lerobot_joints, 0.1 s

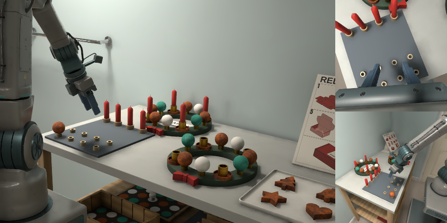R joints -32 4 -3 126 -28 37 68, 457 146 122, 38 -12 -92, -31 -95 0, 52. Torso joints 395. Base. Camera -449 -787 491, 79 55 -28, 58 -82 3
{"j1.pos": -31.7, "j2.pos": 4.0, "j3.pos": -2.9, "j4.pos": 125.9, "j5.pos": -28.5, "j6.pos": 36.8, "j7.pos": 67.7, "grip.pos": 47, "t1.pos": 395.0, "forward.pos": 0.0, "left.pos": 0.0, "turn_left.pos": 0.0}

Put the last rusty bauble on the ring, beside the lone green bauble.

{"j1.pos": -36.8, "j2.pos": 6.4, "j3.pos": 0.6, "j4.pos": 124.7, "j5.pos": -31.0, "j6.pos": 38.9, "j7.pos": 77.8, "grip.pos": 47, "t1.pos": 395.0, "forward.pos": 0.0, "left.pos": 0.0, "turn_left.pos": 0.0}
